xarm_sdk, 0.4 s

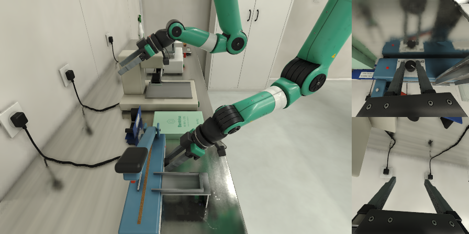R 242 -404 254, 65 -55 -53, 65 76 0, 80. L 344 -74 44, 36 -53 -77, 76 64 -10, 29. Base. Camera 653 211 525, -62 -52 -58, -64 77 0
right.set_servo_cartesian([241.6, -403.5, 254.3, 179.7, 58.1, 139.5])
right.set_gripper_position(850)
left.set_servo_cartesian([343.7, -73.9, 44.0, -172.8, 39.5, 134.9])
left.set_gripper_position(310)
base.move(0.0, 0.0, 0.0)

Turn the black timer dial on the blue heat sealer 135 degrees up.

right.set_servo_cartesian([242.0, -403.2, 254.3, 179.6, 58.1, 139.5])
left.set_servo_cartesian([342.8, -73.4, 42.7, -200.7, 38.0, 117.1])
left.set_gripper_position(7)
